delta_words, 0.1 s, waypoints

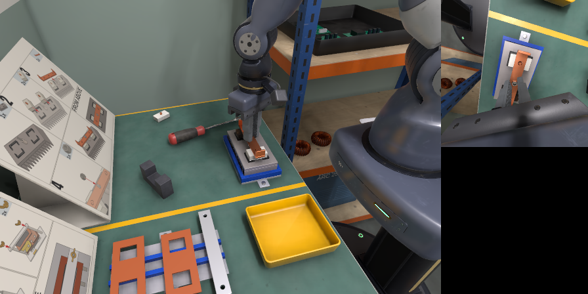R 60 395 522, 0 100 0, -70 0 -71, 15. Base. Camera 471, -2 64 77, 100 3 0

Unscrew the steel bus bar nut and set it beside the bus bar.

R left 1 cw 50 B500500500
